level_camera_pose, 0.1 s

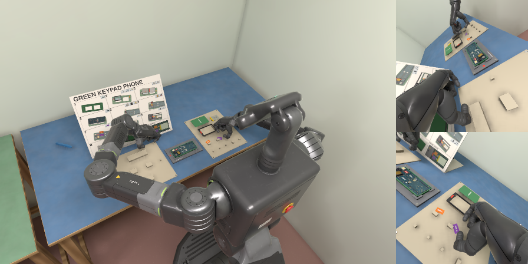R 209 996 887, -10 98 -17, -69 5 72, 15, tips 17 26 107, 17 69 108, 6 44 74, -10 41 66, -22 39 59. L -153 983 785, 0 100 0, -79 0 -61, 29, tips 16 -16 107, 16 -78 108, 6 -44 74, -10 -40 66, -22 -39 60. Base. Camera 1015, 6 74 67, 100 -9 0
R552749472490598483431505572015t500500500i500500500m500500500r500500500l500500500 L462746446500600500421500439029t500500500i500500500m500500500r500500500l500500500 B500500500

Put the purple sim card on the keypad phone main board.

R552749472494599485411501546016m500500499r500499499 L462746446500600500421500439030t500499500
